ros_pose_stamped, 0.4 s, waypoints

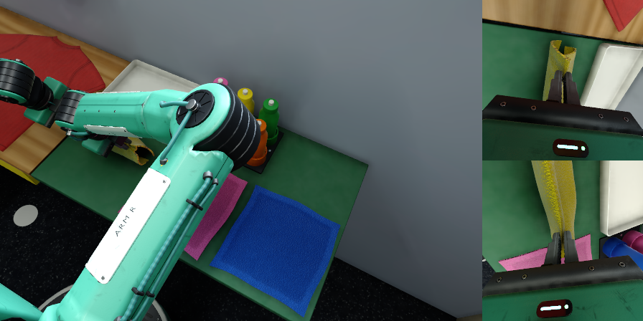R 531 53 101, 32 0 -95, 95 0 32, 6. L 533 228 103, 35 0 -94, 94 0 35, 4. Base. Camera 224 -421 841, 47 21 -86, 46 -89 4
right_pose: {position: {x: 0.5313, y: 0.0533, z: 0.1009}, orientation: {x: 0.699, y: 0.696, z: 0.117, w: 0.115}}
right_gripper: {position: 0.0065}
left_pose: {position: {x: 0.5331, y: 0.2281, z: 0.1034}, orientation: {x: 0.696, y: 0.696, z: 0.124, w: 0.124}}
left_gripper: {position: 0.0043}
base: {forward: 0.0000, left: 0.0000, turn_left: 0.000}

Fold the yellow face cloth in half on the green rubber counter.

right_pose: {position: {x: 0.5081, y: 0.0528, z: 0.0809}, orientation: {x: 0.699, y: 0.696, z: 0.118, w: 0.116}}
right_gripper: {position: 0.0071}
left_pose: {position: {x: 0.5097, y: 0.2278, z: 0.0832}, orientation: {x: 0.696, y: 0.696, z: 0.125, w: 0.125}}
left_gripper: {position: 0.0000}
base: {forward: 0.0002, left: 0.0001, turn_left: 0.000}
